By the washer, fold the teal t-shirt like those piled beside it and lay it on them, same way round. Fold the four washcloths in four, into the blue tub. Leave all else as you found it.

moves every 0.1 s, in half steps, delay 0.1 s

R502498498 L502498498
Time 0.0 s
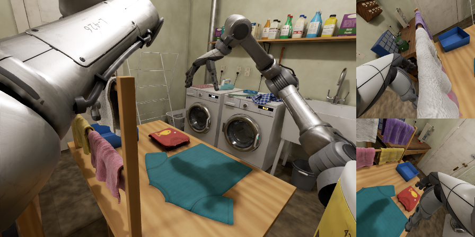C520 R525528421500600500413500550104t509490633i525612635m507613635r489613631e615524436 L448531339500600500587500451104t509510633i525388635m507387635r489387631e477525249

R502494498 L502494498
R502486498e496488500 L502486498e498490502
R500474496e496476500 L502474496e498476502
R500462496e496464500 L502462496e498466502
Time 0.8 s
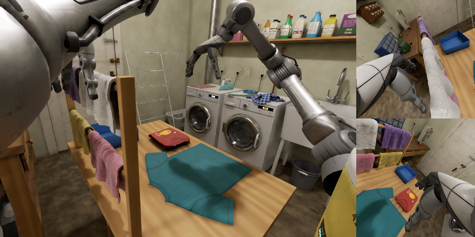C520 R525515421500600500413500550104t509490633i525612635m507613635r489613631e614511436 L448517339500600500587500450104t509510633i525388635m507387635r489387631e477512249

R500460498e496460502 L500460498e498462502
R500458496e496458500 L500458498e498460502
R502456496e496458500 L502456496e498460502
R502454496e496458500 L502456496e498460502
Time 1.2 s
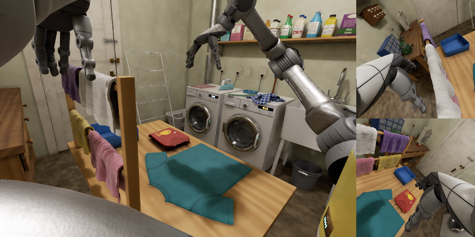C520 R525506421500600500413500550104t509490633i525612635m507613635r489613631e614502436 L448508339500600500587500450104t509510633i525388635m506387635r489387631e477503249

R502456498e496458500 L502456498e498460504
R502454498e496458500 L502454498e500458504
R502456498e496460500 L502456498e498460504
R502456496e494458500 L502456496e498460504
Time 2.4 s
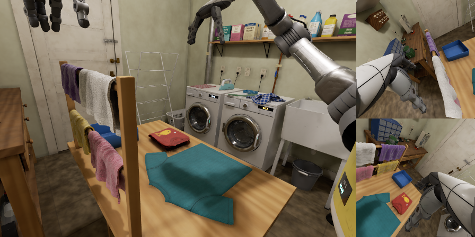C520 R525486421500600500413500550104t509490633i525612635m507613635r489613631e615481436 L448488339500600500587500451104t509510633i525388635m506387635r489387631e476482249

R502496498
hold
B498498501
B493493503
B485486507
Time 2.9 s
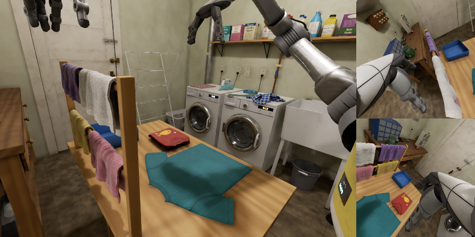C520 R525486421500600500413500549104t509490633i525612635m507613635r489613631e616481437 L448489339500600500587500451104t509510633i525388635m506387635r489387631e478482249

B476478511
B468471514
B463465517
B458460519
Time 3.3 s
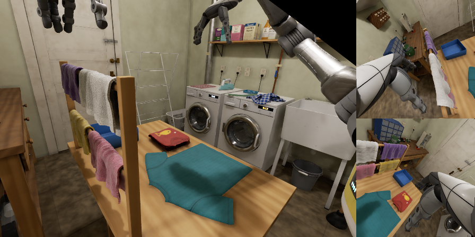C520 R536486421500600500411500546104t509490633i525612635m507613635r489613631e627481441 L462488336500600500589500454104t509510633i525388635m506387635r489387631e497482247

B454456521
B452454522
B452454522
B452455522
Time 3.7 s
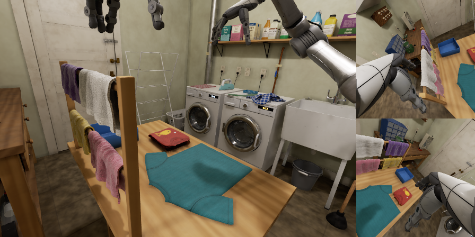C520 R554486423500600500409500541104t509490633i525612635m507613635r489613631e644481449 L486488334500600500591500459104t509510633i525388635m506387635r489387631e527482247

B454456521
B458459520
B463464517
B468471514
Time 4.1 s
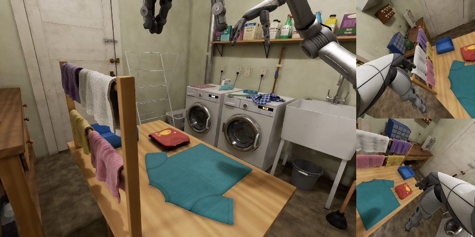C520 R570486426500600500407500536104t509490633i525612635m507613635r489613631e656481455 L507488333500600500594500465104t509510633i525388635m506387635r489387631e548482249

B475477511
B483484508
B491492504
L498500496 B497496503
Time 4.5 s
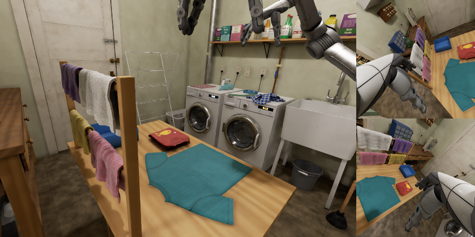C520 R581486428500600500405500532104t509490633i525612635m507613635r489613631e665481461 L521488333500600500595500468104t509510633i525388635m506387635r489387631e566483250

B499492506
B497483511
B494473517
B493465522
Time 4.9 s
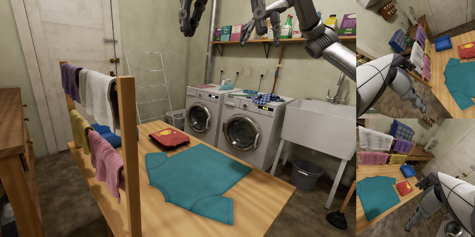C520 R579486428501600500405500530104t509490633i525612635m507613635r489613631e665481463 L520489332501600500595499470104t509510633i525388635m506387635r489387631e568482251

B492457527
B490451532
B489445536
B489440539
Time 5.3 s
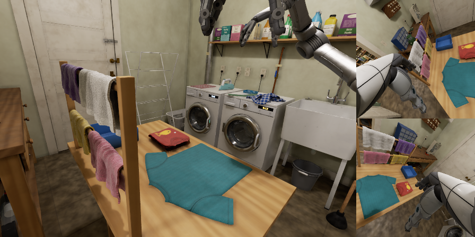C520 R581486436500600500403500523104t509490633i525612635m507613635r489613631e663481477 L530488336500600500597500477104t509510633i525388635m506387635r489387631e583482257

B489435542
B488433544
B487431545
B487430545
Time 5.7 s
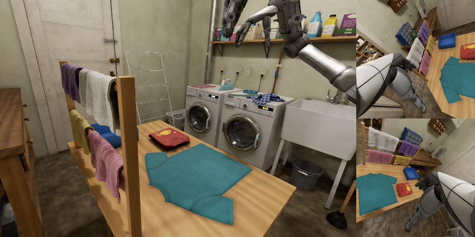C520 R580486446500600500401500511104t509490633i525612635m507613635r489613631e656481497 L542488340500600500599500489104t509510633i525388635m506387635r489387631e604482269

B488431545
B488433543
B488436541
B489440539
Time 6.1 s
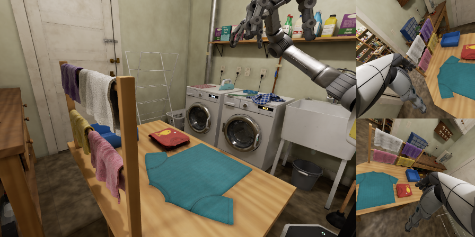C520 R577486458500600500400500497104t509490633i525612635m507613635r489613631e646481517 L554488348500600500600500503104t509510633i525388635m506387635r489387631e625482285

B490445536
B491451532
B492458527
B493466522
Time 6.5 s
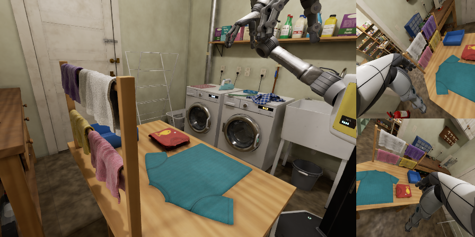C520 R574486467500600500401500487104t509490633i525612635m507613635r489613631e636481533 L562488355500600500599500514104t509510633i525388635m507387635r489387631e640482300

B494475517
B496483511
B498492505
hold
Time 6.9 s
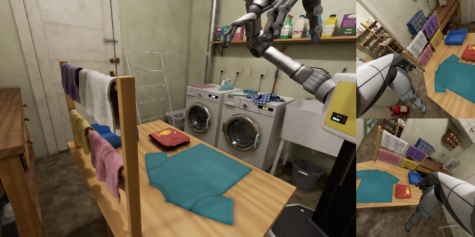C520 R572486471500600500402500481104t509490633i525612635m507613635r489613631e630481541 L567488358500600500598500519104t509510633i525388635m506387635r489387631e647482308

hold
hold
hold
hold
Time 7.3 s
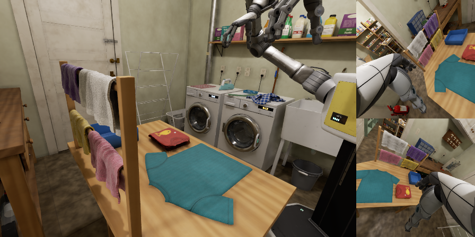C520 R572486470500600500402500481104t509490633i525612635m507613635r489613631e630481541 L567488358500600500598500519104t509510633i525388635m506387635r489387631e647482308

hold
hold
hold
B500499501
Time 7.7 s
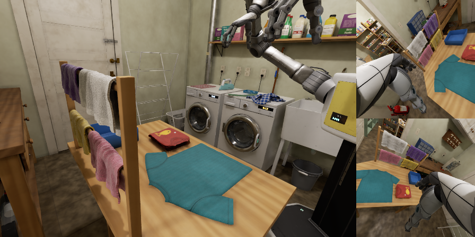C520 R572486471500600500402500481104t509490633i525612635m507613635r489613631e630481541 L567488358500600500598500519104t509510633i525388635m506387635r489387631e647482308

B502494504
B504486510
B507476517
B510467523
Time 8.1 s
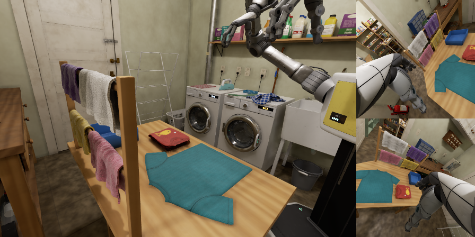C520 R571485470500600500402500480104t509490633i525612635m507613635r489613631e627481542 L567488358500600500598500520104t509510633i525388635m506387635r489387631e647482310

B513460529
B515453534
B517447538
B519442542
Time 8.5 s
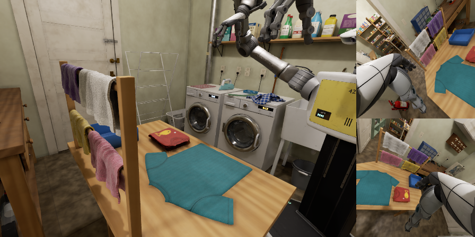C520 R557486474500600500404500470104t509490633i525612635m507613635r489613631e603481551 L564488361500600500595500530104t509510633i525388635m506387635r489387631e649482323

B521438545
B522435547
B522433548
B522433548
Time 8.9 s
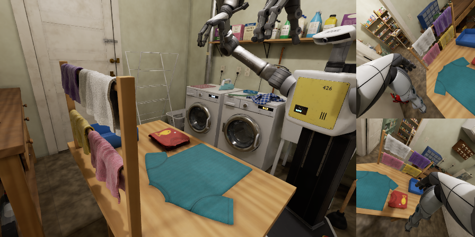C520 R540486475500600500409500459104t509490633i525612635m507613635r489613631e580481557 L560488365500600500591500541104t509510633i525388635m506387635r489387631e650482334

B522435547
B521438545
B519441543
B517445540
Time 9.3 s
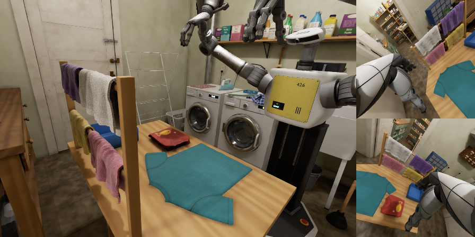C520 R517486475500600500416500446104t509490633i525612635m507613635r489613631e541481561 L554488369500600500584500555104t509510633i525388635m506387635r489387631e648482354

B516451535
B514458530
B511466525
B507475519
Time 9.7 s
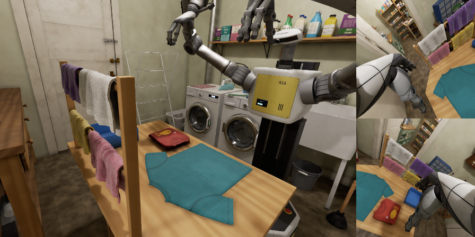C520 R502486472500600500422500437104t509490633i525612635m507613635r489613631e520481561 L551488371500600500578500563104t509510633i525388635m506387635r489387631e645482364

B505483512
hold
hold
hold
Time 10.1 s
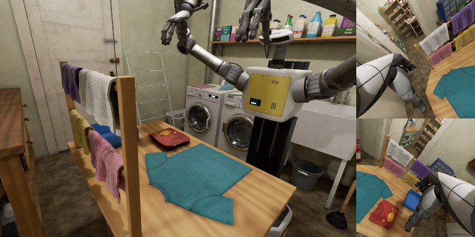C520 R499486471500600500424500435104t509490633i525612635m507613635r489613631e515481561 L550488371500600500576500565104t509510633i525388635m507387635r489387631e645482367

hold
hold
hold
hold
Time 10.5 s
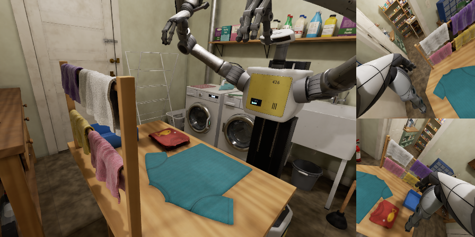C520 R499486471500600500424500435104t509490633i525612635m507613635r489613631e515481561 L550488371500600500576500565104t509510633i525388635m506387635r489387631e644482367

hold
hold
hold
R504502494498500498500
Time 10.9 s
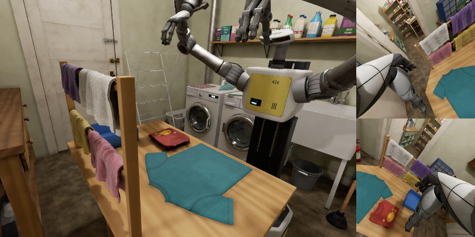C520 R499486471500600500424500435104t509490633i525612635m507613635r489613631e515481561 L550488371500600500576500565104t509510633i525388635m507387635r489387631e644482367

R504510484494500492500
R507518470490500484500
R509526456487500476500e486516484
R511532442481502470500e484520482
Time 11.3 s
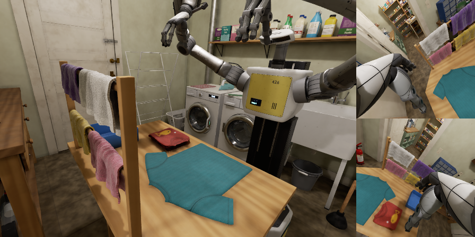C520 R500489466509599495424503435104t509490633i525612635m507613635r489613631e513483559 L550488371500600500576500565104t509510633i525388635m506387635r489387631e644482367

R514538430475506459500e480530480
R512542422471510449500e477538475
R508542414467514439500e475544473
R502540408466522431500e473552471
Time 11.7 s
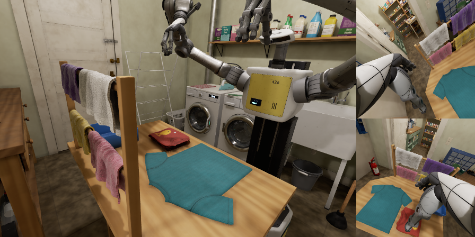C520 R503497450538589476424516437104t509490633i525612635m507613635r489613631e509490554 L550488371500600500576500565104t509510633i525388635m507387635r489387631e645482367

R488540404464532419500e473562471
R468540403462540409500e473572473
R440542407462550401500e473580475
R414548414464558395500e475586475
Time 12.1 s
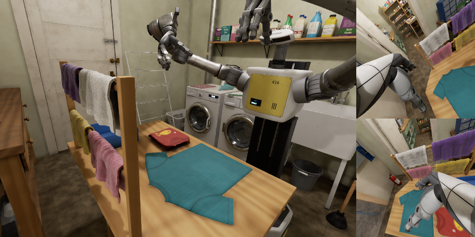C520 R499504428570544444429546447104t509490633i525612635m507613635r489613631e503504549 L550488371500600500576500565104t509510633i525388635m506387635r489387631e645482367

R400556424466562391500e479590476
R407552432466562395500e484586480
R435540435466556405500e489578474
R471530437468548413500e493564472
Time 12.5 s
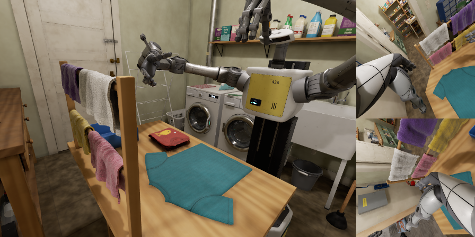C520 R480511412552484416454577456104t509490633i525612635m507613635r489613631e500517545 L550488371500600500576500565104t509510633i525388635m507387635r489387631e645482367

R493532442472544417500e495556470
R499552450482544416500e497548470
R499578460494546414500e499546466
R501592466504548410500e501542458
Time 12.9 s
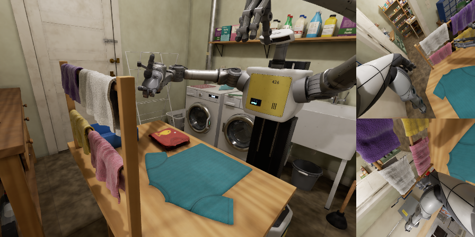C520 R473520399494449414495586449104t509490633i525612635m507613635r489613631e499531539 L550488371500600500576500565104t509510633i525388635m507387635r489387631e645482367

R501578472506552408500
R506560478508556406500
R516542484510558404500e506488430
R522538500514560404500e506476430
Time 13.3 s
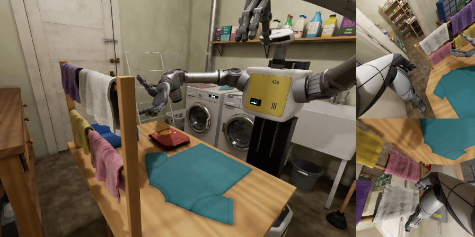C520 R470537394435477428532578446104t509490633i525612635m507613635r489613631e499533527 L550488371500600500576500565104t509510633i525388635m507387635r489387631e645482367

R511548524520560406500e507472446
R487554552520558410500e505478468 Le494504500
R470554569518552416500e502488488 Le494502500
R466550577516548422500e500494502 Le496502500
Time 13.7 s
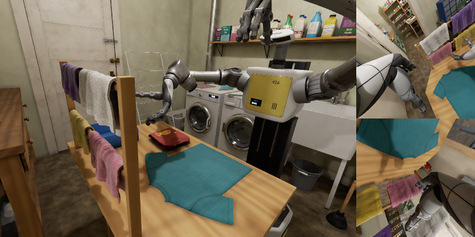C520 R469549400414529457551558437104t509490633i525612635m506613635r489613631e500529521 L550488370500600500576500565104t509510633i525388635m506387635r489387631e644482367

R476542575514542424500e500496506 Le498502500
R494532568512536428500
R511520558509530434500
R519510552509524438500
